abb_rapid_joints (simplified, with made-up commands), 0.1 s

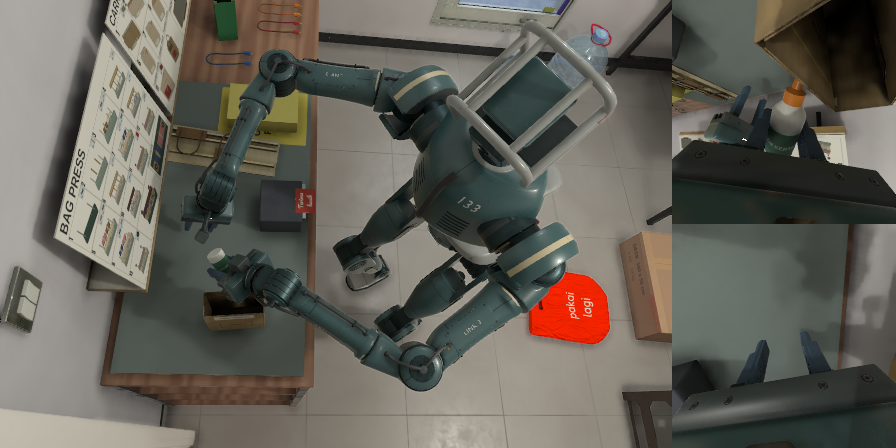R joints 89 42 -98 83 73 -74 -21, 588 -265 107, 28 -13 -95, 87 -39 31, 44. L joints 77 12 -78 75 75 -45 -11, 591 -120 185, 38 -67 -64, 92 37 16, 34. Torso joints 385. Base. Camera 654 249 1259, -29 -29 -91, -86 49 12
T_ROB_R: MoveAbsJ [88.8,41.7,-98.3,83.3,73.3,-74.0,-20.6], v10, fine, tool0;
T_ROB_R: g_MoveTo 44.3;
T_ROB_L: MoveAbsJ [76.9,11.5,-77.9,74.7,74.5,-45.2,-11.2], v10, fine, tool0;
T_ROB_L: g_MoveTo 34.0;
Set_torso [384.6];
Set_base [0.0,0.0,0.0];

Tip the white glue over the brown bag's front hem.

T_ROB_L: MoveAbsJ [77.2,8.6,-77.1,69.0,76.6,-45.1,-15.0], v300, fine, tool0;
T_ROB_L: g_MoveTo 29.5;
Set_base [0.0,-0.1,0.0];
